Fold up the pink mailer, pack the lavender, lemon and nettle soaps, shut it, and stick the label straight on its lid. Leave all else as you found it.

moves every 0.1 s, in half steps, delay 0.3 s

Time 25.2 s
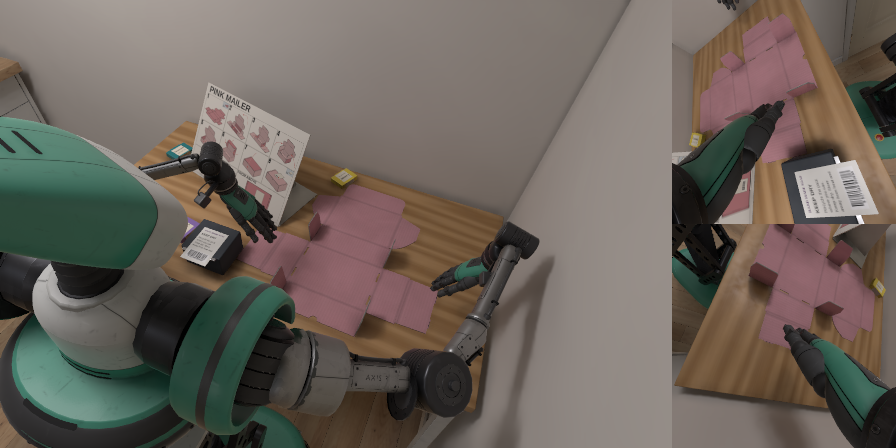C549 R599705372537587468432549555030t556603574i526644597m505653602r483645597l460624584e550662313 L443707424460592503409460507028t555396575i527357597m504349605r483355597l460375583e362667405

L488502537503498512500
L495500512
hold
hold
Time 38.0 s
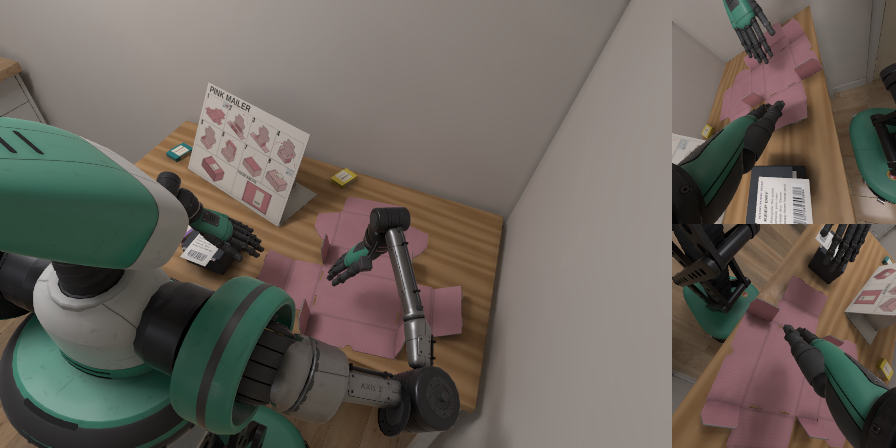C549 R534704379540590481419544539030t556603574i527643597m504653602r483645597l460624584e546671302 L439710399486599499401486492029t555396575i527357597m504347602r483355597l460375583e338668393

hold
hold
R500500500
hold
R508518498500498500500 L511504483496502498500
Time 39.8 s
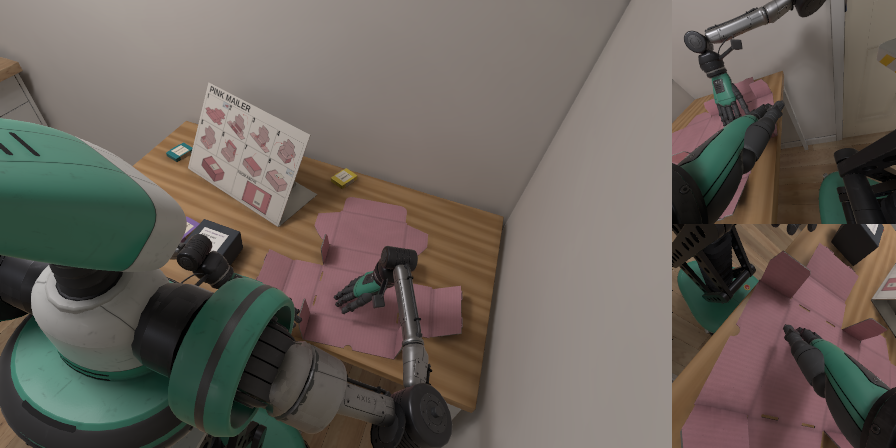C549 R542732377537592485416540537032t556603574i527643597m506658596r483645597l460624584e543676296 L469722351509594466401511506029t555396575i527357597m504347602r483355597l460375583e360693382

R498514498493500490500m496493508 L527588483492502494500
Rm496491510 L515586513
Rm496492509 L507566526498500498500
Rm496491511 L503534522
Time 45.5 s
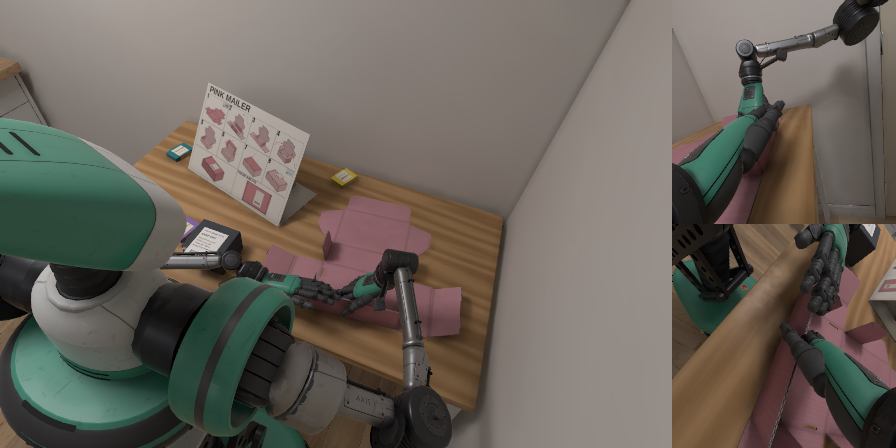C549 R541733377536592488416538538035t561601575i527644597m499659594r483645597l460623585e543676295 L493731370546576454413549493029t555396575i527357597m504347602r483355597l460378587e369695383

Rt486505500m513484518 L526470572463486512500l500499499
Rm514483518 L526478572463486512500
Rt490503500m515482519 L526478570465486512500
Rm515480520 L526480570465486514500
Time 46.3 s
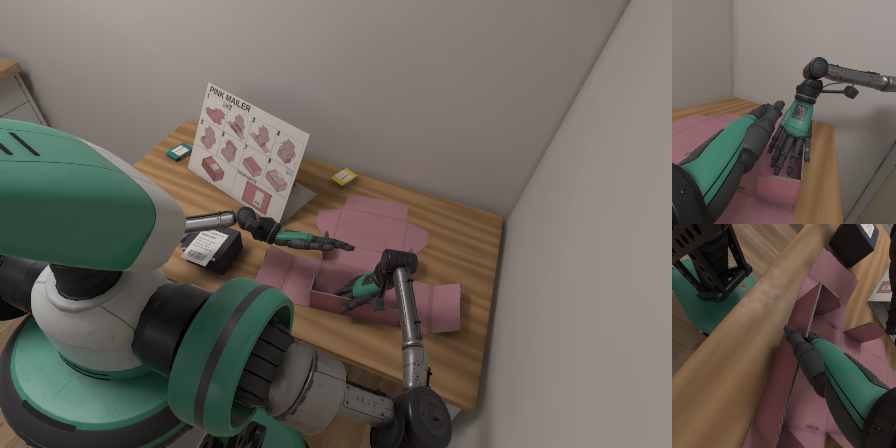C549 R541733378536593488416538538031t554604575i527644597m500657597r483645597l460623585e543676295 L502713395546557432411523460029t555396575i527357597m504347602r483355597l461377585e381687393

Rt490504499m517475522 L533498598475490511500
Rt491503499m517474522 L529520592484492507500
Rm517474522 L520554565
Rt490504500m517473522 L512578537498498502500
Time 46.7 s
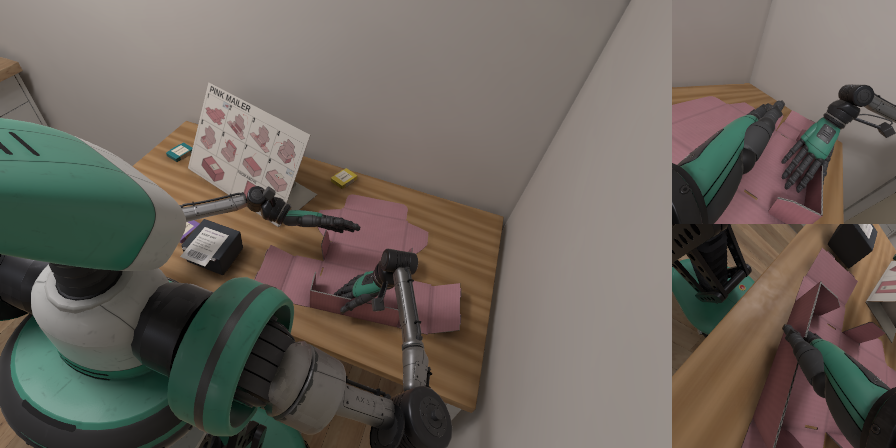C549 R541733378536593489416537538031t557604575i527644597m502656598r483645597l460623585e543676295 L508709411548544424414505448029t555396575i527357597m504347602r483355597l461377585e393681397

Rt489504500 L504582508e557486483
Rm516472522 L499572486e529496488
Rt489504500 L493546480506502498500e492512494
Rt487504500m516471523 L489520475510508499500
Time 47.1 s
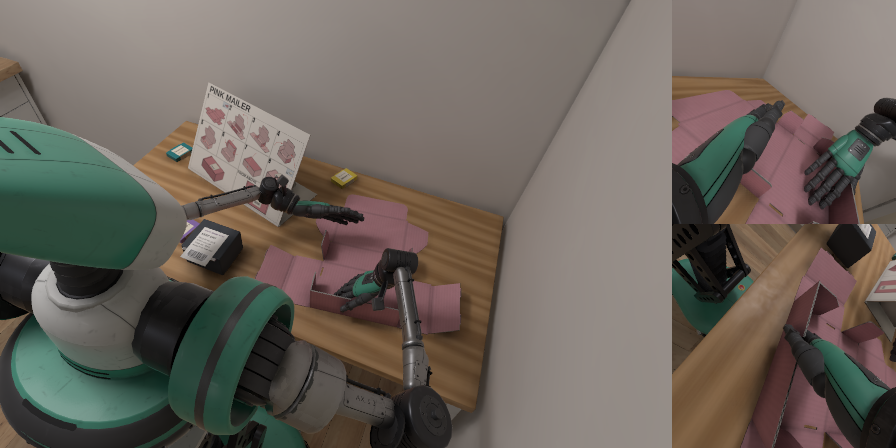C549 R541733378535593489415537539031t557603574i527644597m504656599r483645597l460623585e543676295 L511720423549540423416500446029t555396575i527357597m504347602r483355597l461377585e410676394

Rt486504500 L483502475518516497500
Rt487504499m515470523 L481494475526522495500l499499499
L481496473531522492500
L484498471531520492500
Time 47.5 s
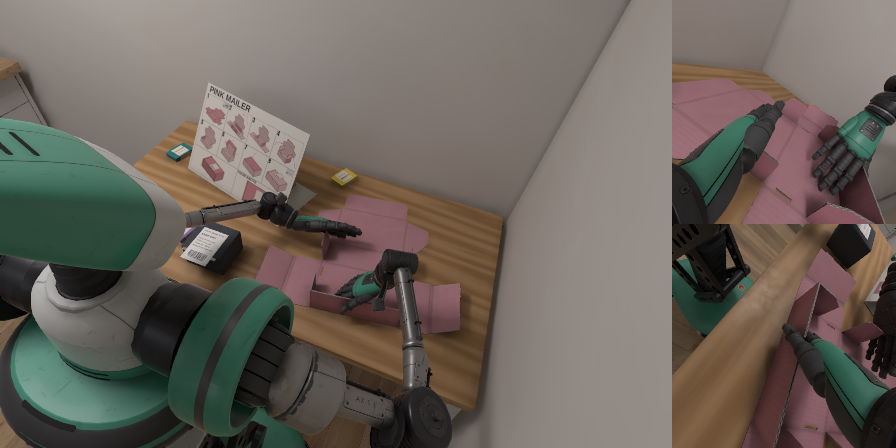C549 R541732378535593489415537539031t556604575i527644597m504655600r483645597l460623585e543676294 L509727417546544423414503450029t555396575i527357597m504347602r483355597l460377585e405679394

Rt488504499m514470522 L484500465529518492500
Rt488504499 L482502459528518494500l501501501
Rm513469522 L482508455528518494500l502501501
L485514453528514496500l502502502
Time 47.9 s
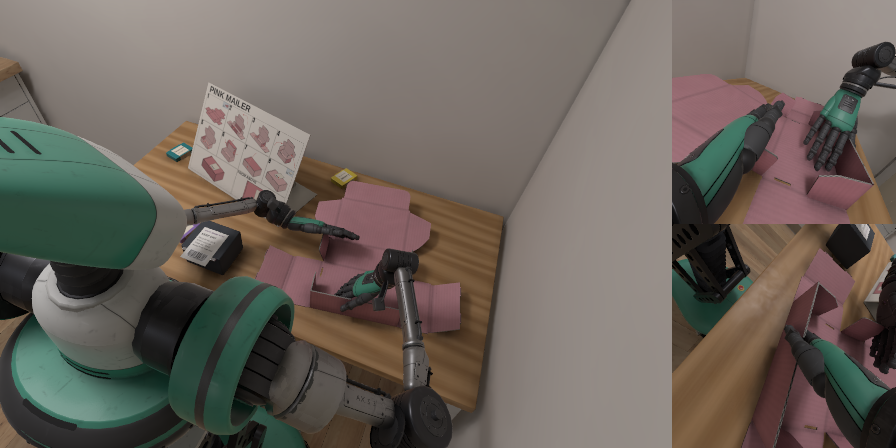C549 R541733378535593490415536539030t554604574i527644597m506655601r483645597l460623585e543675294 L505727413538559428408518466029t555396575i527357597m504347602r483355597l459375583e398681395

Rm512470522 L488524455530508496500l501502502
L492532460532502494500l500502502
Rt488504499 L494538464532500492500l500501500
Rt488504499 L494542464532500494500l499501499
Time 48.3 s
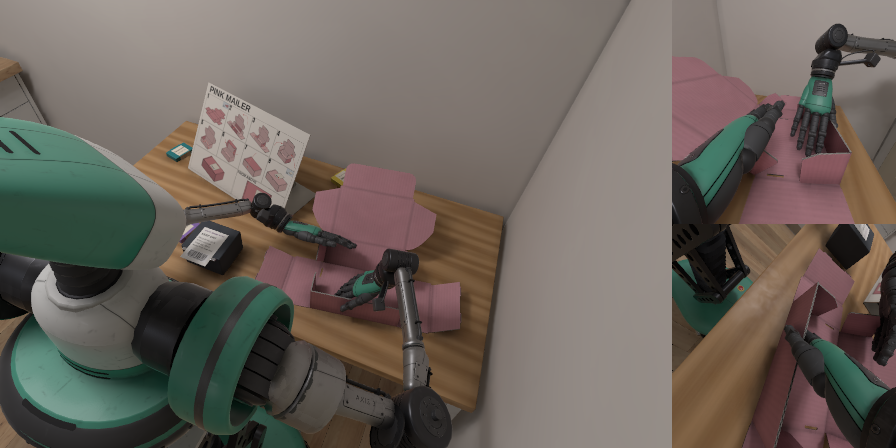C549 R541733378535593490415536539030t554604574i527644597m506654601r483645597l460623585e543675294 L501727405534572440406529482029t555396575i527357597m504347602r483355597l461376585e389684396

L494544468528500496500l499500499
Rt489504499m512471522 L496542472520500497500l498500498
L497530476l498499497
Rt490504499 L499520478494500504500l497499496
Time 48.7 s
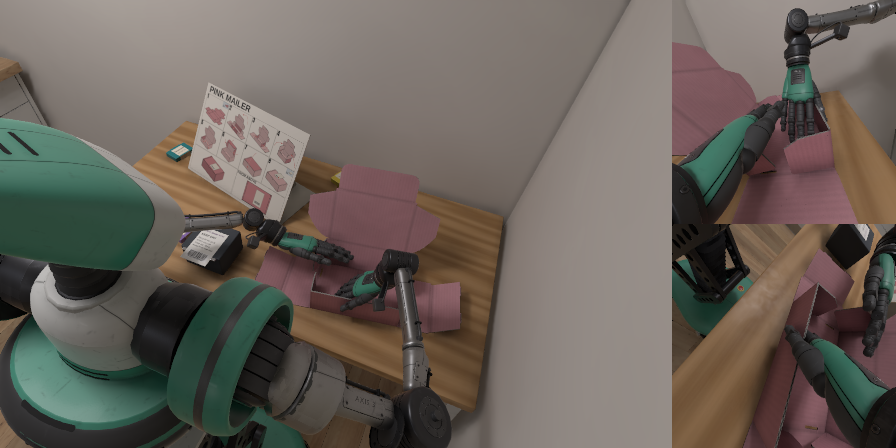C549 R540733378535593490415536539029t554604574i527644597m505654601r483645597l460623585e543676294 L500732399539584462408539492029t555396575i527357597m504347602r483355597l462377586e381687393

Rt491504499 L505516484l497498495
L509518490496500502500l497498494
Rt490503499m512471522 L510524499504500500500l498497494
Rt491503500m512472522 L512528505510500499500l498498494
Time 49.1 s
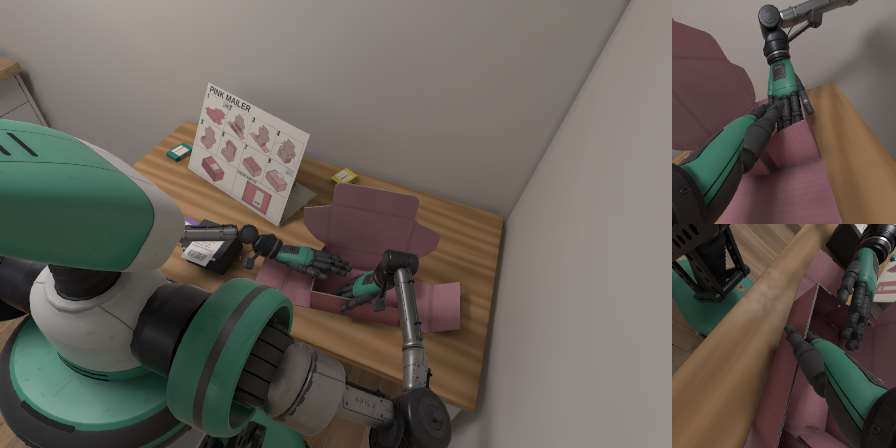C549 R541732378535593489415536539030t556604574i527644597m505654601r483645597l460623585e543676294 L499735394541586468409541495029t555396575i527357597m504347602r483355597l460377585e379688392

Rt490503500 L512528507514500497500l500502501
L512526509516498497500l500502502
L508522506l500502503
L504518502502500502500l500501503
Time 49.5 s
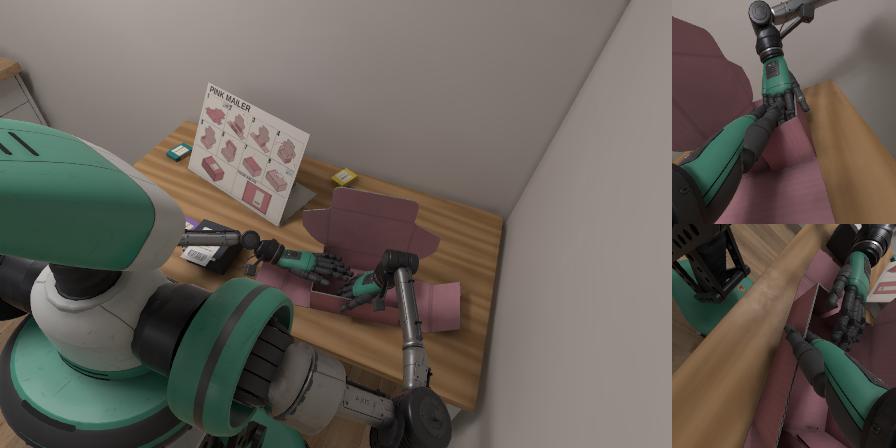C549 R541732378535593489415536539029t555604574i527644597m505654601r483645597l460623585e543676295 L501739393542587475410543499029t555396575i527357597m504347602r483355597l458372576e381689391

Ll501502504e504498500
hold
Ll501502504
R506514492 Ll501502503
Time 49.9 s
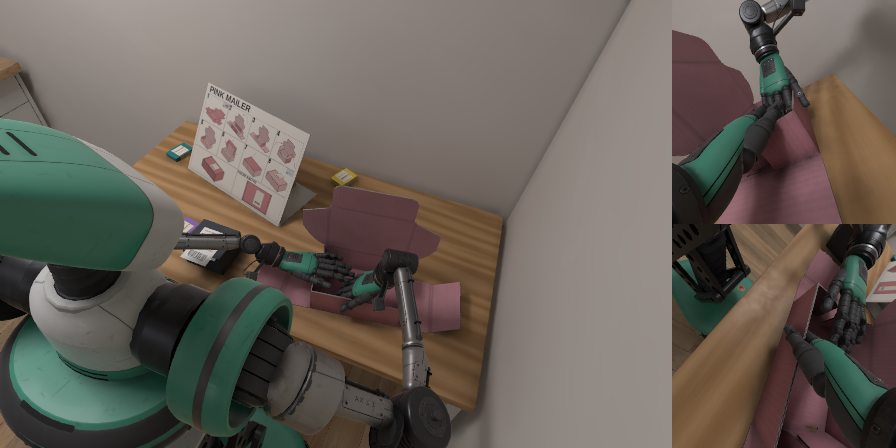C549 R540732378535593489415536539030t555604575i527644597m505654601r483645597l460623585e543675295 L502739394544588481411545501029t556396573i527357597m504347602r483355597l458374579e381689391

R507474490t491503499m511472522 Lt499501502l500502503
R507428490 L502520502l500502503
R508396494t495502499m505478513 Lt500501502l500502503
R508384496t504499500m496510493l500501499 Ll500503504
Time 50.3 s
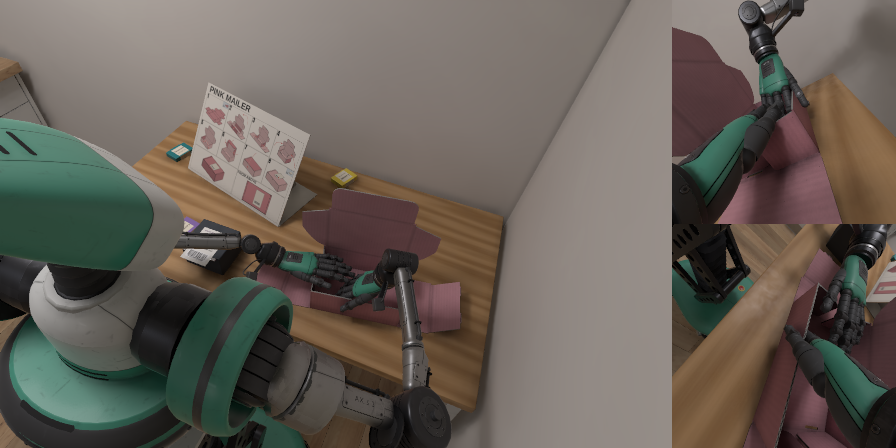C549 R540732378535593488415537538028t553605575i527644597m507651604r483645597l460623585e544675295 L502739394545588481411546501029t556396573i527357597m504347602r483355597l460375582e381689391

R532398494t508498501m493521486r501503497l500501499 Li499503505m500502503l499502503
R561424491500498504500t506498501m492520486r501507492l500501499 Lt500500501i499504505l499502503
R570466496503504518500m493511491 Li499505505
R560504503504510530500t502499500m495508492r500501499 Lt499500501i500502502l500503503
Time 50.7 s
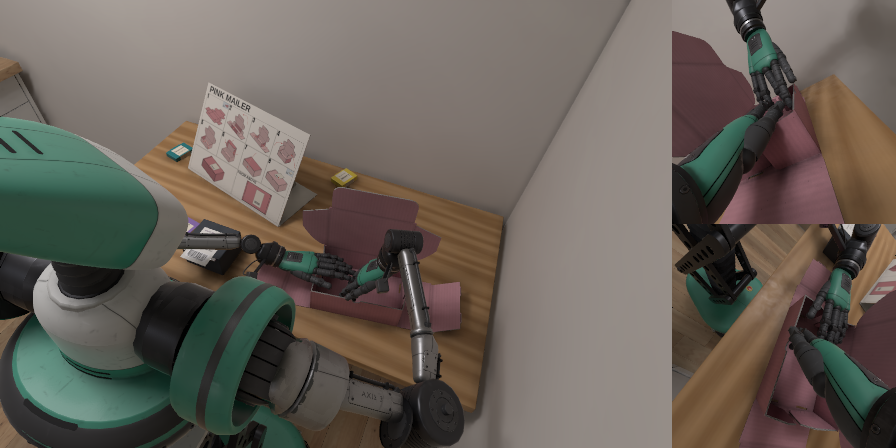C549 R544711375541590483418544536017t549606574i527644597m513633619r482639604l460623586e548668296 L503739394546587481412547501032t556396575i528352591m504346601r483355597l460377584e380690390

R541524510506512534500t503499500m497506493l500500499 Lt498500501
R525528515508512536500t501499500r500499501 Lt500501501
R515530515508512536500l500499500 Ll499502502
R513530517506512534500t499500500l500500501
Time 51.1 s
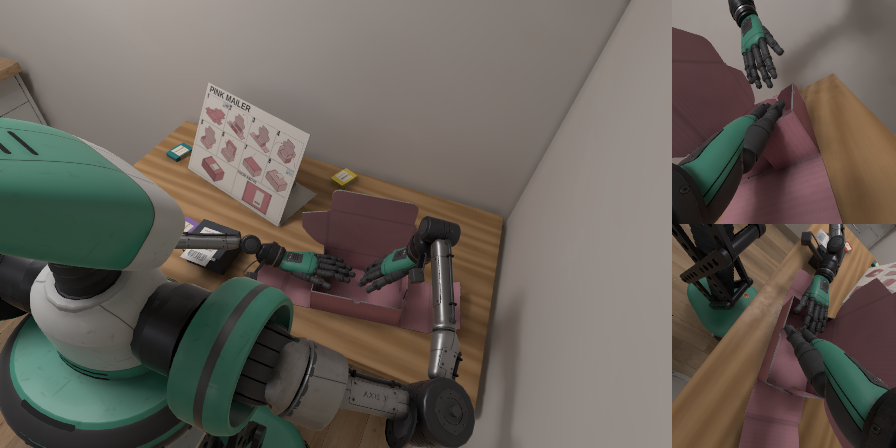C549 R556706374526595484414530540028t555604574i527644597m505651605r482646596l460623585e548666296 L503739394545588482411546502029t556396575i527357597m504347602r483355597l461377585e381689391

R513534515506512534500 Lt500501501
R511534515508514536500 Lt499500501
R511534515508514536500l500500499
R511536515506512534500l500501498 Lt499500501l498501502
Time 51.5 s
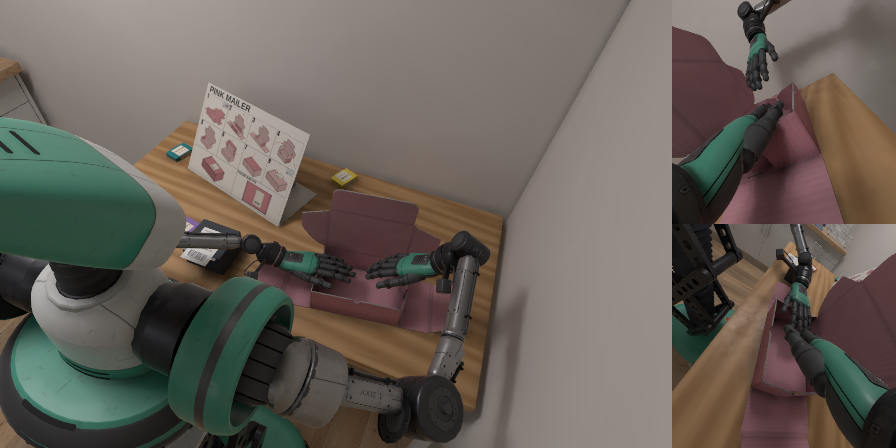C549 R558712378498599489413504549030t555604574i527644597m504653602r483645597l460623585e546672301 L503739394544588482411546502029t555396574i527357597m504347602r483355597l461378586e381689391

R513542515506512534500 Lt502501501
R513548515504512534500l500502498
R507558510501508524500 Lt502501501l499502502
R504562506497504512500 Lt502501500l499503503
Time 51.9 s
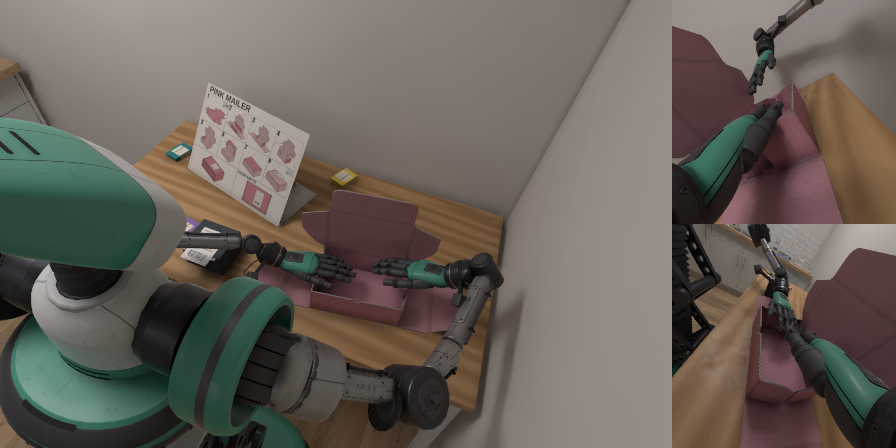C549 R559720380470595496421478556030t555604574i527644597m504653602r483645597l460622587e543676309 L503739394544588482411546502029t553395574i527357597m504347602r483355597l460376584e381689391

R504548502496502504500l499501498 Lt502501500
R502530502 Ll499503503
R496520502l499499501 Lt499500501l499501501
R492522500l498499501
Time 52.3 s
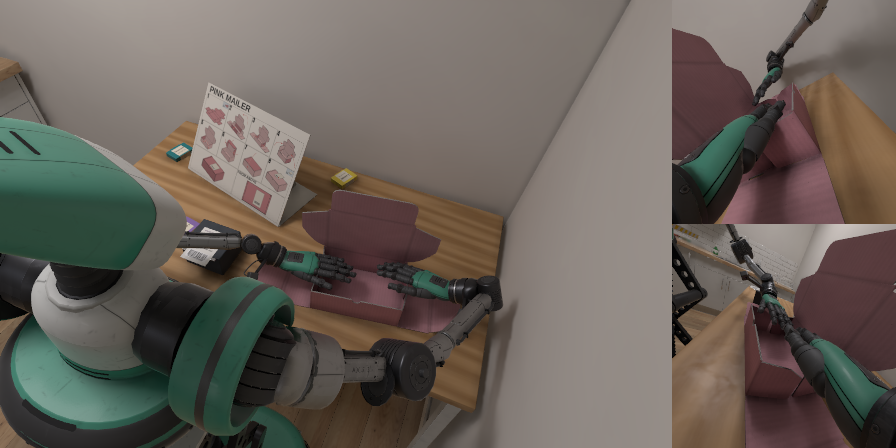C549 R559731382455589499428465560030t555604574i527644597m504653602r483645597l460624585e540676321 L503739395545588483411546503030t557397574i527357597m504347602r483355597l460377586e381689391

R490524501498502500500l498498502 Lt498500501l500501500
R488526503500500500500l497498502 Ll500501500
R486530503502500498500 Lt498500500l500501500
R484532505504500498500l497497502
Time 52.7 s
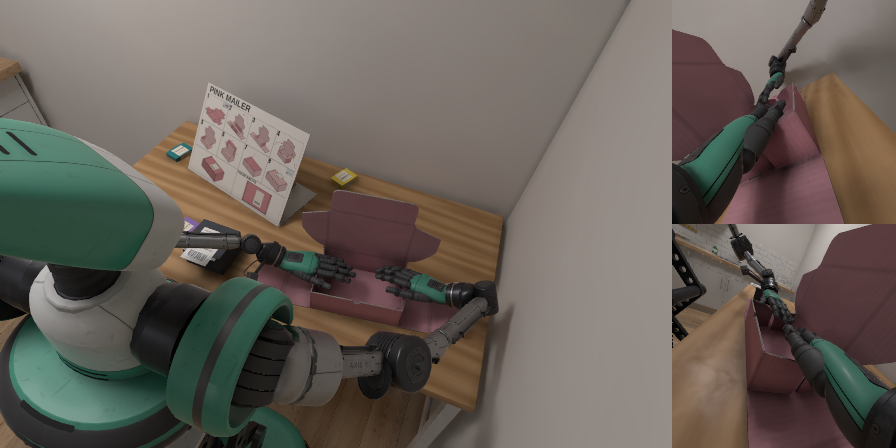C549 R558733383455590501428464559030t555604574i527644597m504653602r483645597l462625583e540677320 L503739394544588483411546503030t557397574i527357597m504347602r483355597l460378586e381688391

R484534505504498498500l498496503 Lt499500500l500501499
R490534505502498498500l497496503 Ll499501499
R494530502t501500500l498496502 Ll499500498
Rl498498500 Lt501500501l499499497
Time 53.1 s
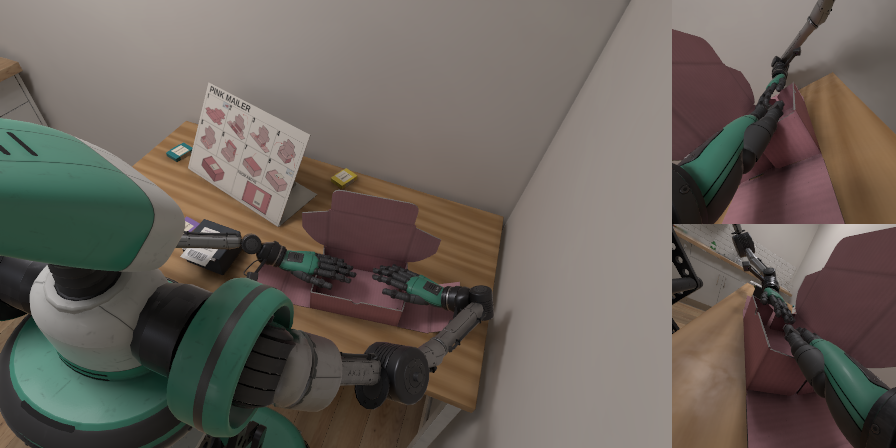C549 R556735384457590510428459556030t555604574i527644597m504653602r483645597l461625583e538681316 L503739394545588483411546503029t555396574i527357597m504347602r483355597l460378586e381688391

R496526498492500504500t499500500l498500498 Ll499499497
Rt500500501l498501498 Lt500500501l498499496
Rl499502497 L498516500t500500501l498499497
L494480502494498506500t502501501l498499496
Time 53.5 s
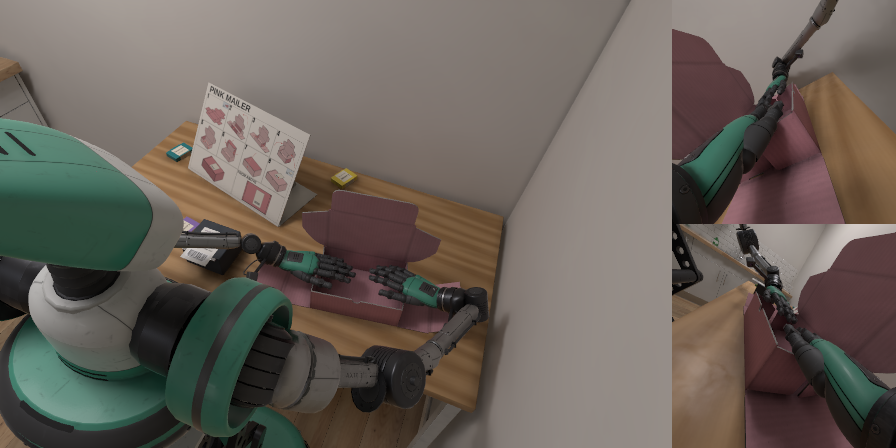C549 R555737385459590512427459555029t556604574i527644597m504653602r483645597l459622585e538681316 L503739395544588483411545503029t555396574i527357597m504347602r483355597l460376584e381689391

Rt500500501l500498503 L486440503495498510500l499499496
Rl501497504 L463424510499498518500t502500500m500500499
Rt499500501l501497505 L435438512504498528500t498499499l501499499
Rt497501501l501498503 L419454516506498534500
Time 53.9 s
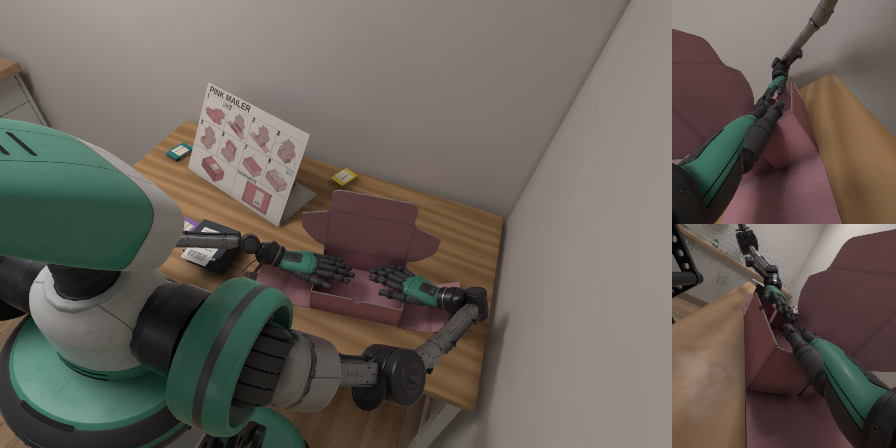C549 R555737385458590511427459555030t557604574i527644597m504653602r483645597l458624581e538681316 L501736394542589482410543502030t557397575i527357597m504347602r483355597l459376584e378685395

Rt499500500l501500500 L415462515508498536500t495498500l501500500
Rt498501500l501499501 L413464515508498536500t493497500
Rl500500501 L413466515508498538500t497499500l500501501
Rt498500501l499500501 L413466517508498538500t501500500l500502502
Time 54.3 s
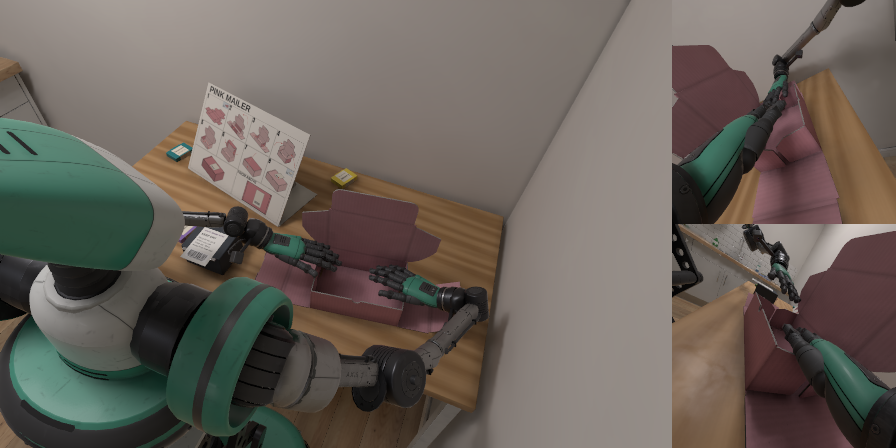C549 R555737385459590512427459555030t557603574i527644597m504653602r483645597l460623585e538681316 L486723396524596486403525502030t557397574i527357597m504347602r483355597l460375583e367675402

Rt498500501l499499502 L415464517508500538500t502501500
Rt498500501l500497504 L415464517508500538500t503501500e471448514
Rl500496505 L415466515508498538500
L417474515508500538500
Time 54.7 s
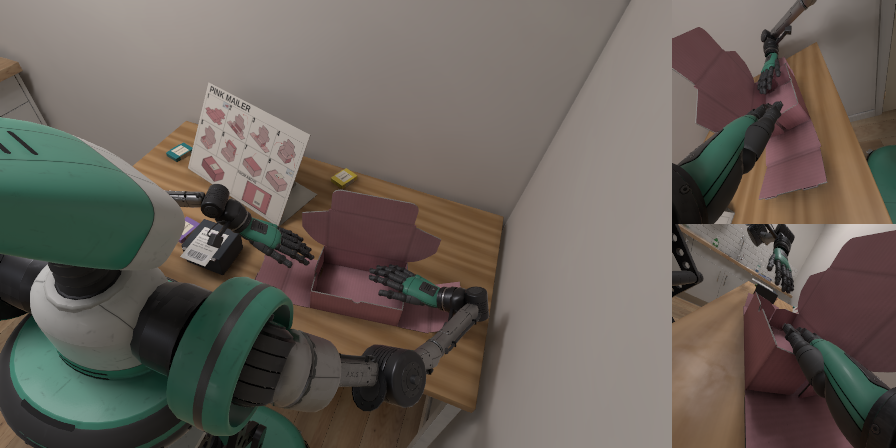C549 R555737385459590512427459555029t556604574i527644597m504653602r483645597l460624583e538681316 L466715399499600493400499501028t553395575i527357597m504347602r483355597l460377585e358665405

L421484516506500538500
L427502518502500538500t501500500
L435524518500500538500
Rl499498502 L453554515498500530500t499500500
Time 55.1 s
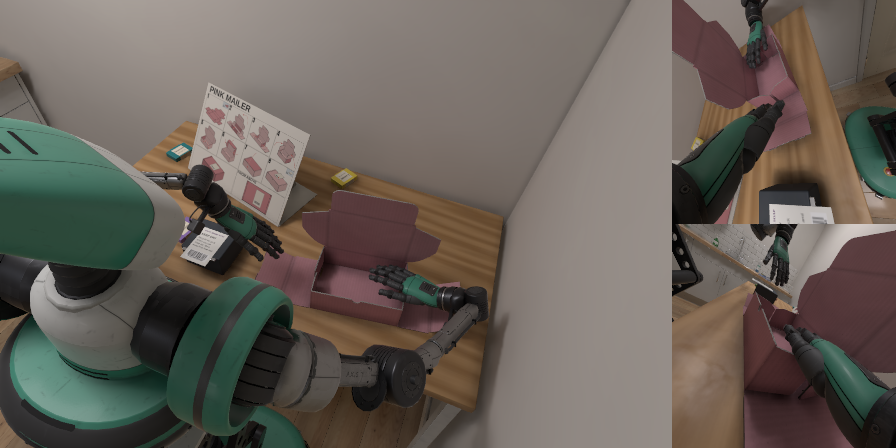C549 R555737386459590512427459554029t555604575i527644597m504653602r483645597l461622586e538681316 L446708402473596499404473499029t556396574i527357597m504347602r483355597l460377585e353656406

L471574510499500520500t497499500
L490554505499502510500
Rl499499501 L500522504500502504500t499499500
Rt501500500 Lt501500500
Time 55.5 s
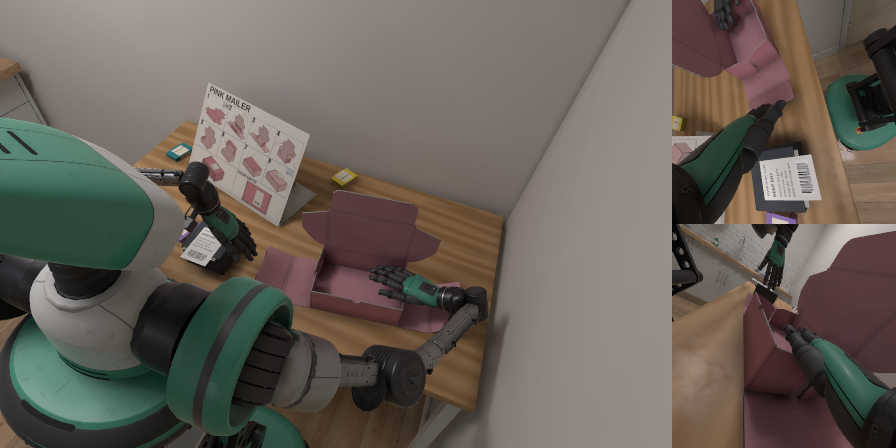C549 R555737386459590513427459554029t555604575i527644597m504653602r483645597l461622586e538681316 L432716405451587499413451498030t557397574i527357597m504347602r483355597l460377585e352657406

L504500502
Rl498499501 Lt501500500
Lt502501500
Rt499500501l499499501 L506500504t499500500
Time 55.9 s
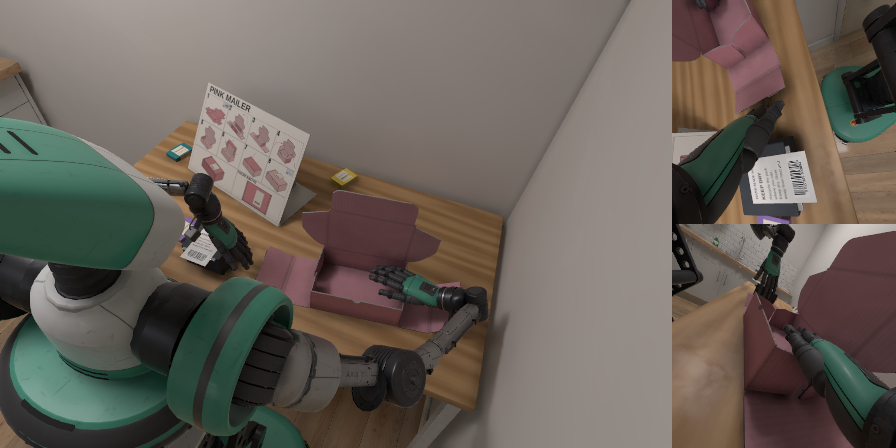C549 R555737385459590512427459554030t557604574i527644597m504653602r483645597l460622586e538681316 L431720405449586499414449499029t555396574i527357597m504347602r483355597l460377585e353658406

L508500506
Lt499500500
Rt497501500
Rl500499501
hold
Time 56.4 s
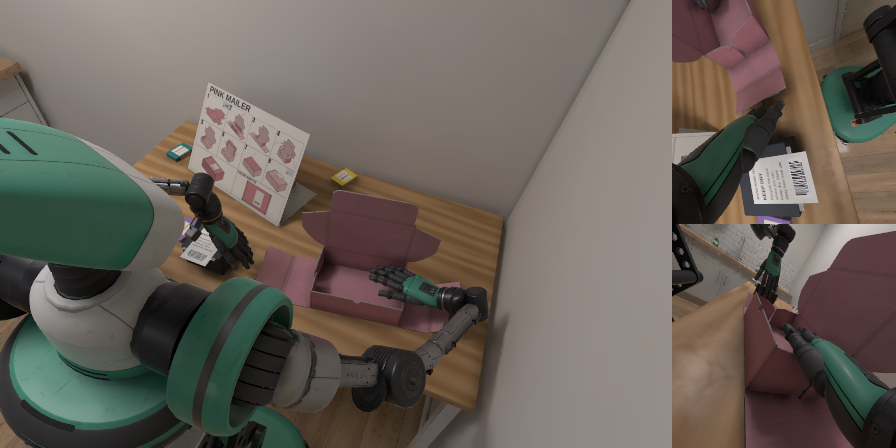C549 R555737385459590512427459554030t557603574i527644597m504653602r483645597l459623585e538681316 L432720406449586499414449499029t555396574i527357597m504347602r483355597l460377585e353658406

L506506502
Rt500500501l500499502 L510524501500500498500
L514540499500500496500
L516546501500500494500e506516496
Rl500497503 L520544501499500490500e502512496
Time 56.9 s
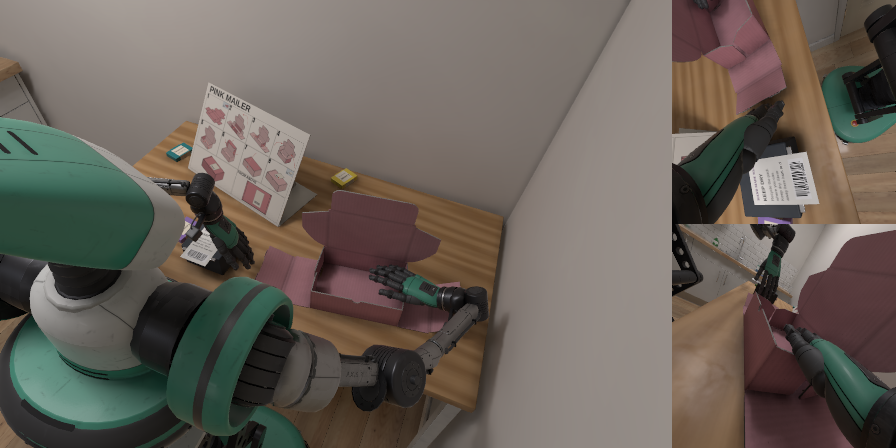C549 R555737385459590512427459555029t556604574i527644597m504653602r483645597l460624584e538681316 L432722406449586499414449499029t555396574i527357597m504347602r483355597l460377585e353659406

Rt496501500l500496504 L524532497499500480500
Rl500497503 L528516496500500470500
Rt499500501l500499501 L524506495500500464500
R496524494t500500501 L520500495500500464500i500499499
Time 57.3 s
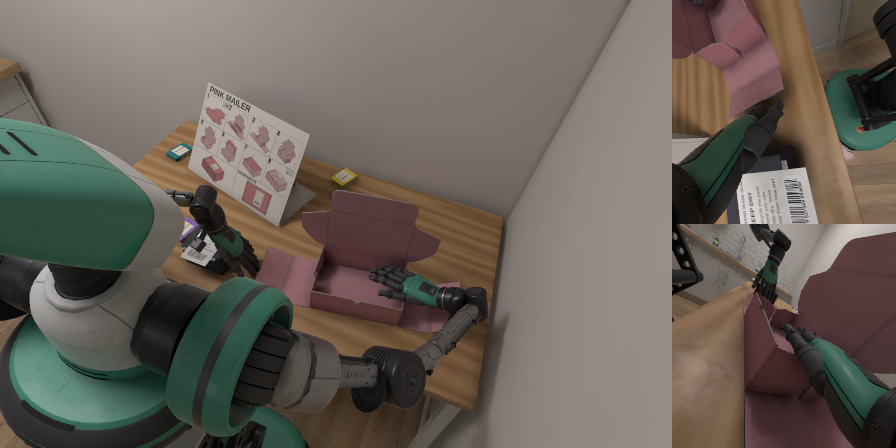C549 R555737386459590513427459554029t555604574i527644597m504653602r483645597l460622586e538681316 L436731405457590499410457499029t555396574i527357597m504347602r483355597l460377585e353662404

Rt502499501 L520494497502500468500
Rl499499501 L528490498501500474500m500501501
Rt502499501 L538490496499500480500m500501501
Rl499499501 L544488494499502486500m500501501
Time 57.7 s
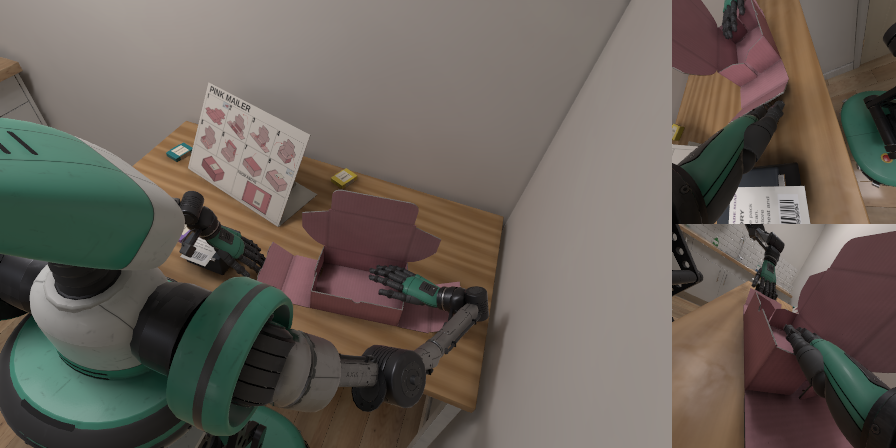C549 R555737385459590512427459555029t555604575i527644597m504653602r483645597l461622586e538681316 L441731404481598500402481499030t555396574i527357597m504347602r483355597l460377585e345663400

Rt501499500 L546488495500504492500m501500501
L548490497500504496500
Rt498501500 L550492499500506498500m501498498
L552492499500506500500
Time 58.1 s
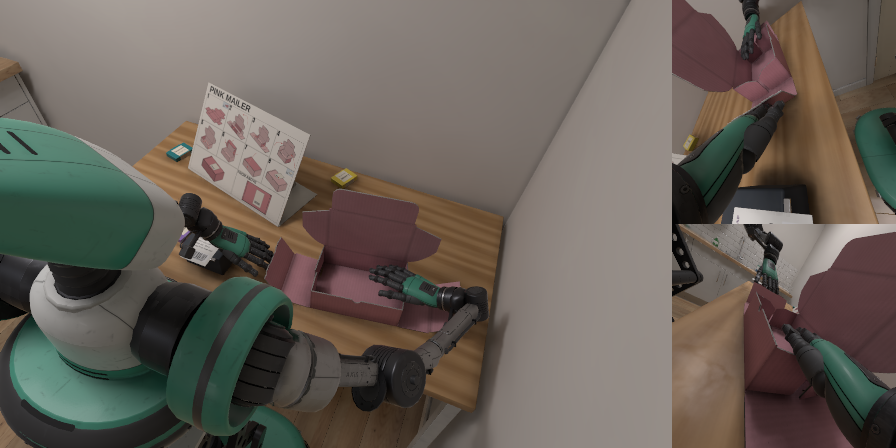C549 R555737386459590512427459555030t557603575i527644597m504653602r483645597l460623585e538681316 L449729402492600500400492500028t555396574i527357597m504349605r483355597l460377585e347665400

L552494497500508500500
Rt499500500 L552498499500508502500m500494494
Rt500499500l500499502 L552502499500508502500m501494493e549502515
Rt499500500 L546504499500508500500m500495494
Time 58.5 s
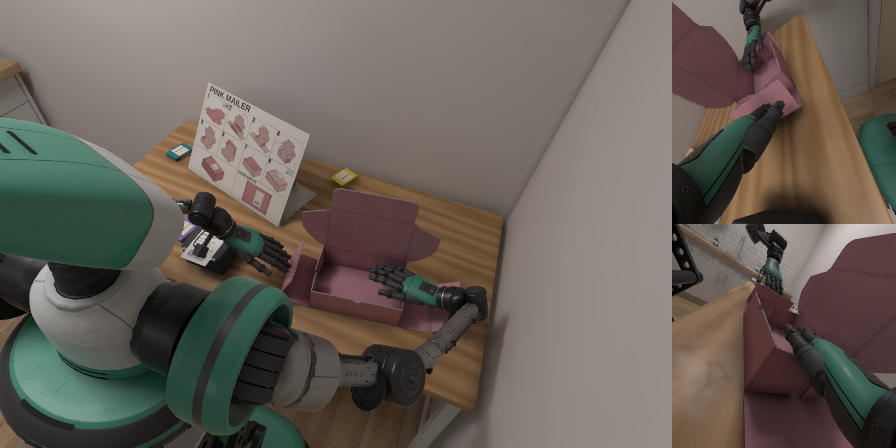C549 R555737386459590512427459554029t556604574i527644597m504653602r483645597l460623585e538681316 L459727402494600500400494504028t555396574i527357597m504351606r483355597l460377585e356667403

L528502500500504500500m500496495
Rl500499501 Lm500498497
Rt499500500l500498502
Rt500500499 Lm500502503
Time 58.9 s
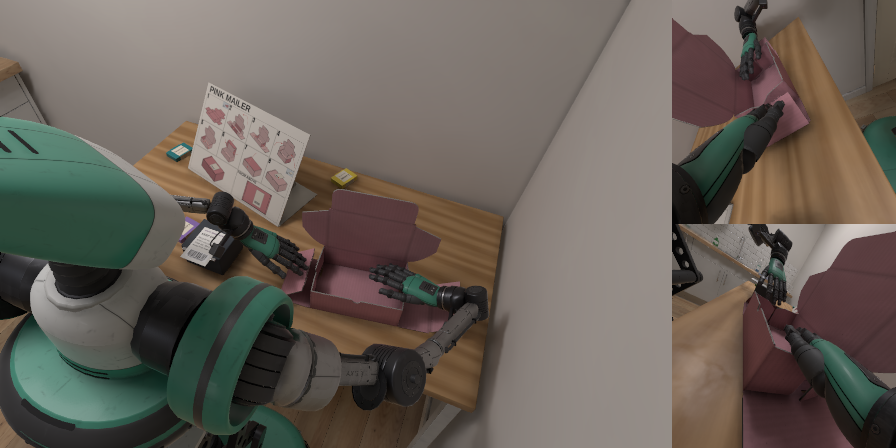C549 R555736386459590512427459554029t554604574i527644597m504653602r483645597l460624584e538681316 L467727401493600501401493509031t555396574i527357597m504344599r483355597l460377585e364668405

Rt501500500l500498502 Lm500503504
Rl499498502
Rl499498502
Rt503499501l499498502 L502504500
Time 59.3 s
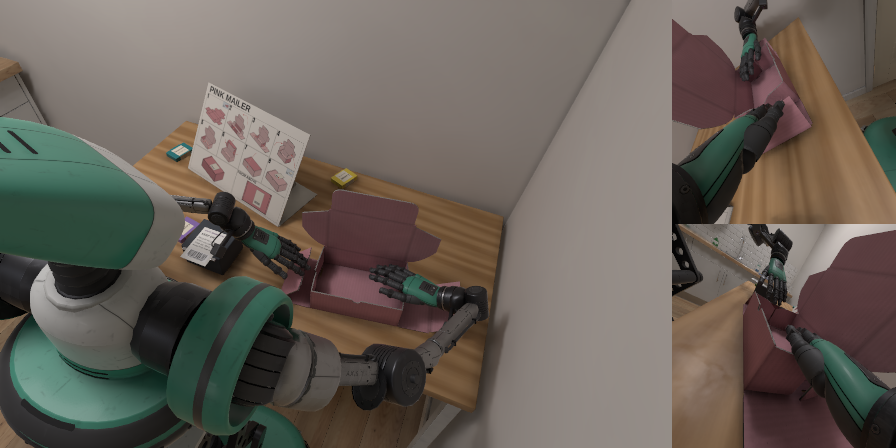C549 R555737386459590512427459555028t552605574i527644597m504653602r483645597l461623585e538681316 L467727401494600501401494509031t555396574i527357597m504345600r483355597l460377585e364668405

Rt503498501
Rt502498501
Rt502499501l500498502 L504502502
Rt499500500
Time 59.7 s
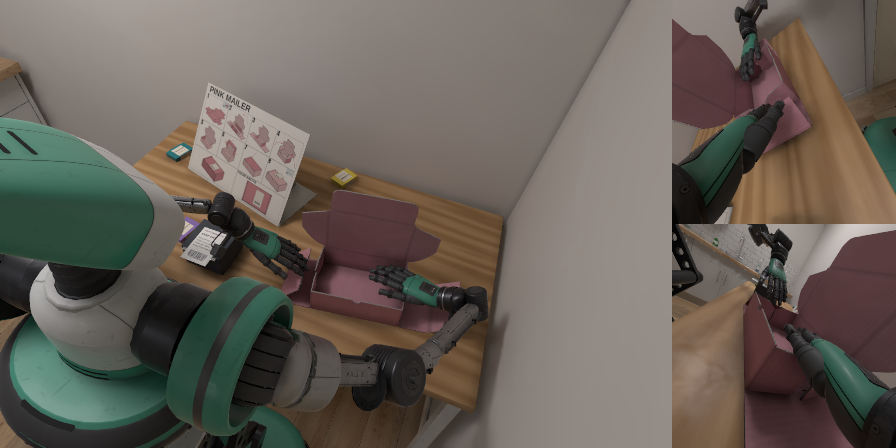C549 R555737385459590512427459555030t558603574i527644597m504653602r483645597l460622586e538681316 L467727401494600501401494509030t555396574i526357597m504346601r483355597l460377585e364668405

Rt496502500l500498502 L502492502i501499499m500502502
Rt496502500 L500476502500500504500
Rt495502500 L500466502500500506500m500501501
Rt499500500 L500464500500500506500
Rt499500500 L486452501501498512500i500501501m500499499
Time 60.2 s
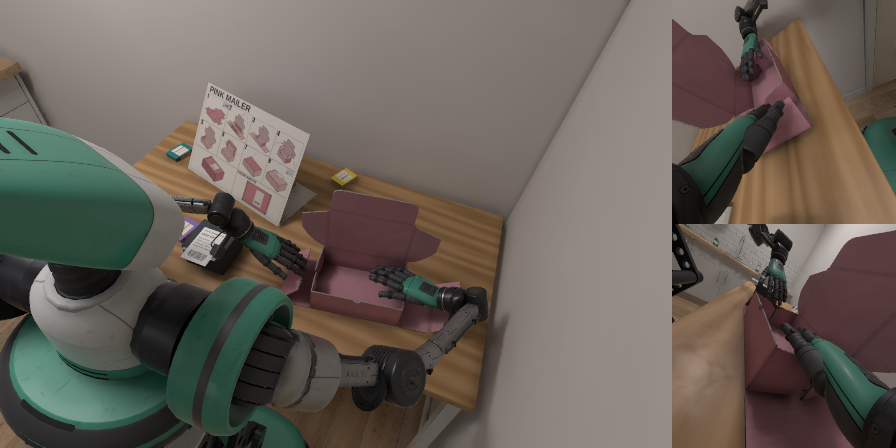C549 R555737385459590512427459555030t558603574i527644597m504653602r483645597l460621587e538681316 L467726401493600501401493509030t555396574i526356596m504347602r483355597l460377585e364667405

Rl500499501 L464436504501494522500
Rt499500500 L440436507500490530500
Rl500500501 L419448512500490534500
Rt502499501l499500501 L407462513500490534500
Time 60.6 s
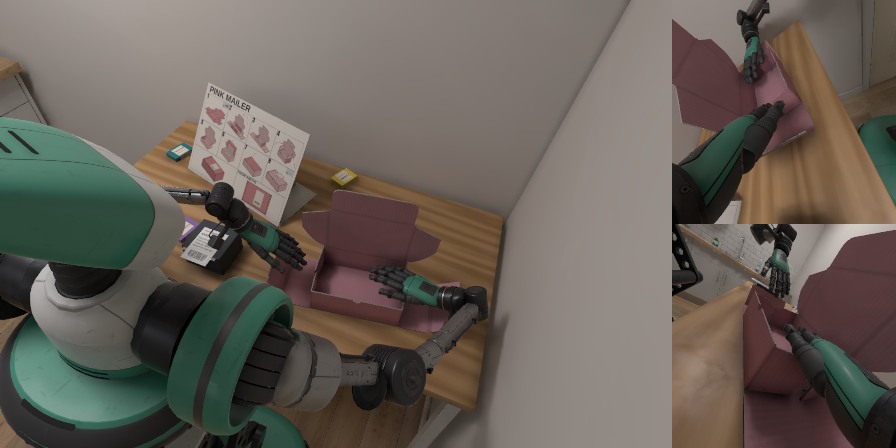C549 R555737386459590512427459555029t554605574i527644597m504653602r483645597l461621587e538681316 L464716401486599501401486507030t555396574i527356597m504347602r483355597l460377585e363662408

Rl499500501 L403470515500490534500e460460500
Rl499500500 L431480512501494526500
Rl499499501 L472492506499498514500
Rl499496504
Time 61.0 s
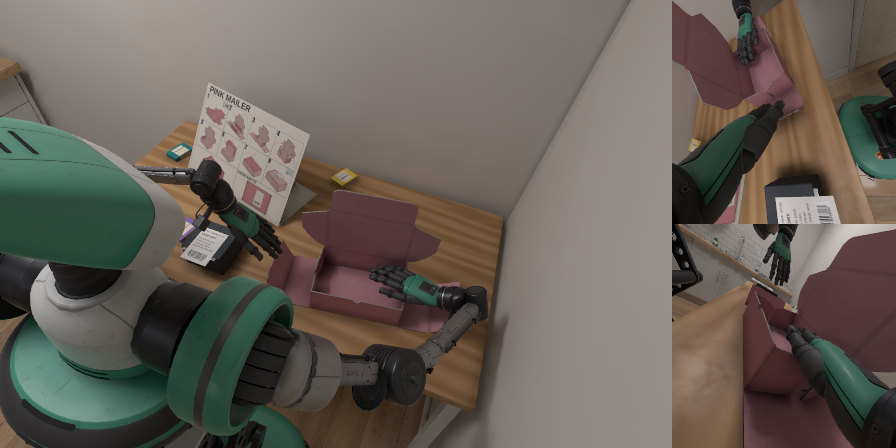C549 R555737386459590512427459555029t554605574i527644597m504653602r483645597l461623585e538681316 L445705403464593500407464500030t555396574i527357597m504347602r483355597l460377585e356653408

Rl499500499
Rt501499501 L504500502
Rl499504495
Rl500503496
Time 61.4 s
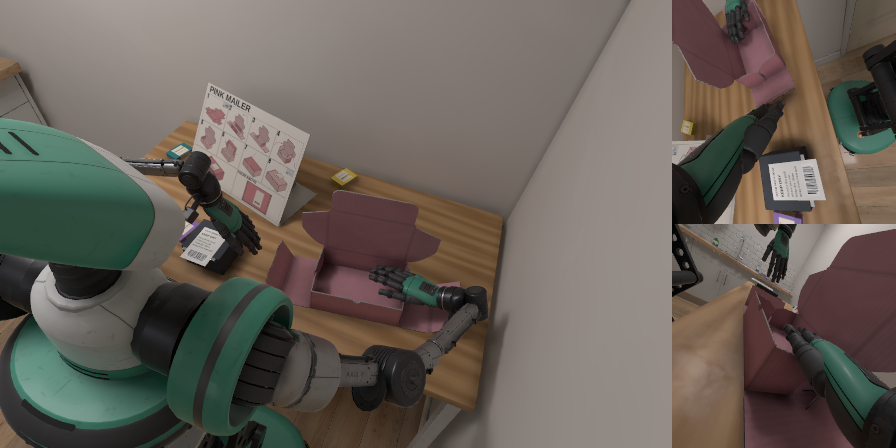C549 R555737386459590511427460555029t555604574i527644597m504653602r483645597l460620589e538681316 L438703404456590499410456498030t555396574i527357597m504347602r483355597l460377585e354652408

hold
hold
hold
Rt500501500
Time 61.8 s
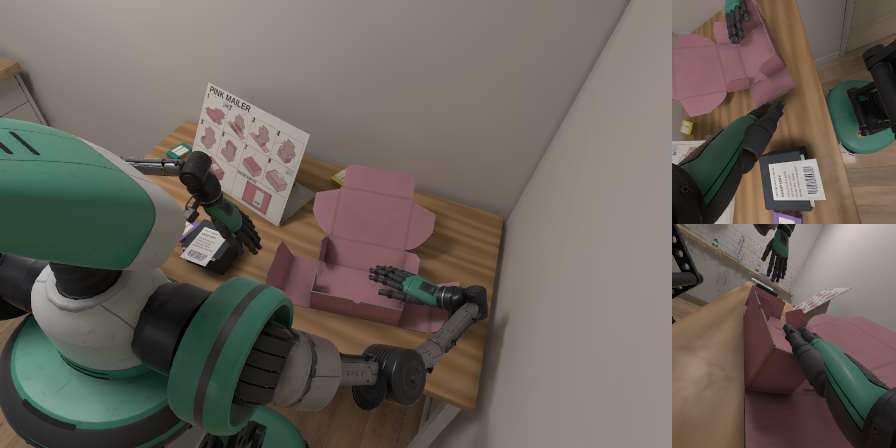C549 R555737385458590510427460556030t556604574i527644597m504653602r483645597l460621588e538681317 L438703404456590499410456498030t555396574i527357597m504347602r483355597l460377585e354652408

L520500495
L561498479
Rt500500501 L596494465
Rt499500500 L610494458
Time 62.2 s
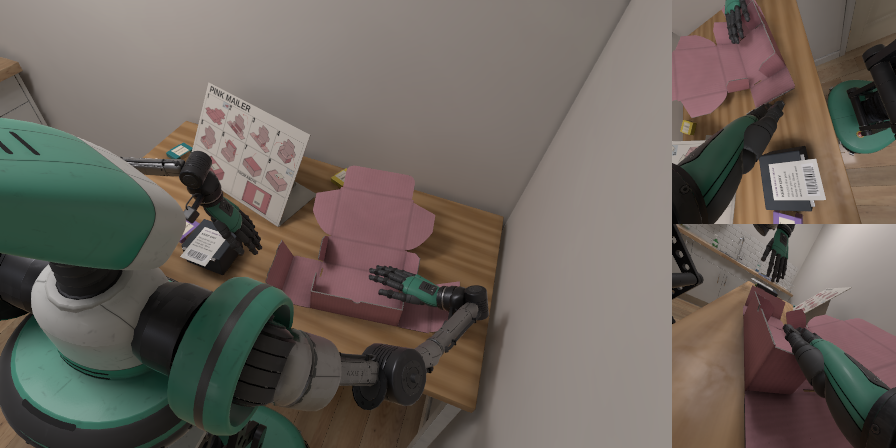C549 R555737385458590510427460556030t557604574i527644597m504653602r483645597l460620588e538681316 L438703404456590499410456498030t555396574i527357597m504347602r483355597l460377585e356652409

Rt500500501 L610494458
L608494458
L608494460e609494492
Rt497501500 L608498460e607492484
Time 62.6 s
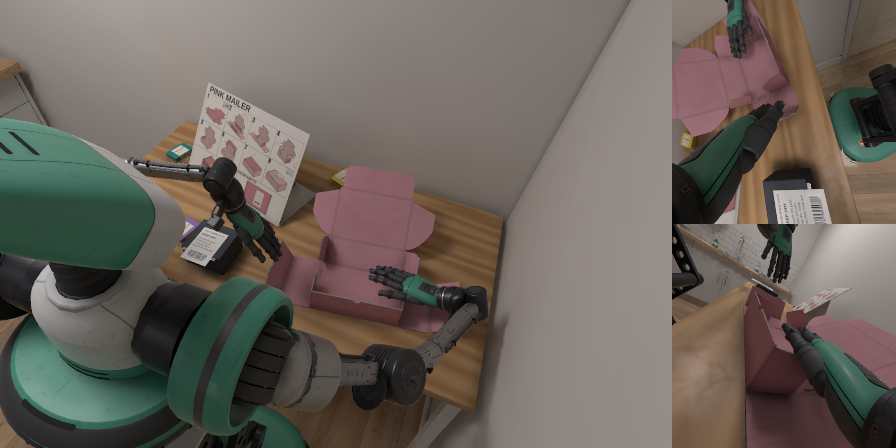C549 R555737385458590510427460555030t560603573i527644597m504653602r483645597l460620588e538681316 L457702396456590499410456499030t555396574i527357597m504347602r483355597l460377585e378654412

L608512464e602498474
L602538470
Rt498500501 L591556477
L579566484
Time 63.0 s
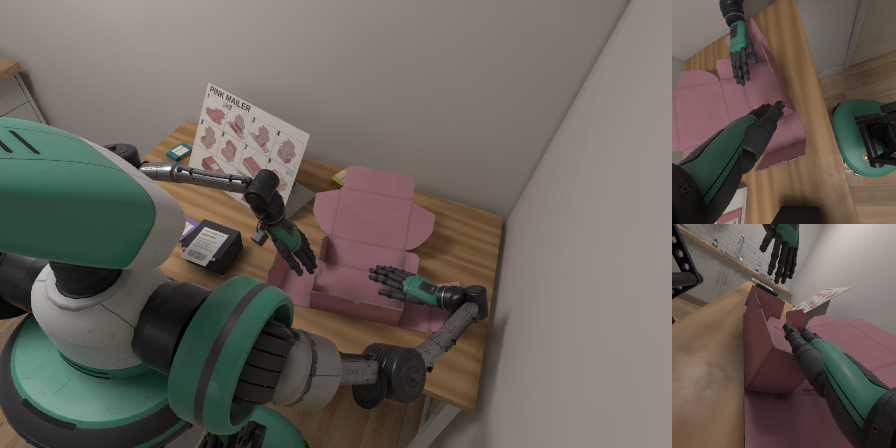C549 R555737386458590510427460556029t556604573i527644597m504653602r483645597l460620588e538681317 L480702387455590499410455499030t555396574i527357597m504347602r483355597l460377585e402654409

L567566490
Rt499500501 L554560493
L546554495
L544554494
